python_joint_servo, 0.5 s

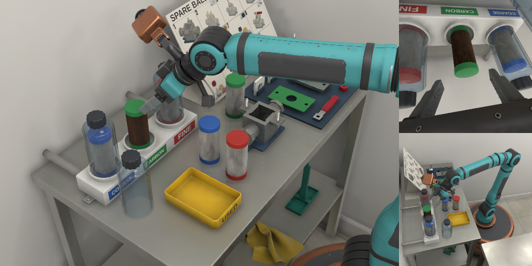R joints -33 -16 111 1 42 -1, 553 319 1060, 57 38 -73, -55 84 0, 79. Camera -322 812 1815, 61 -44 -66, -60 -80 -2
arm.servo_j([-0.572, -0.275, 1.929, 0.014, 0.731, -0.015])
arm.gripper.move(0.079)

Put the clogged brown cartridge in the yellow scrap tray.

arm.servo_j([-0.573, -0.188, 1.948, 0.014, 0.625, -0.015])
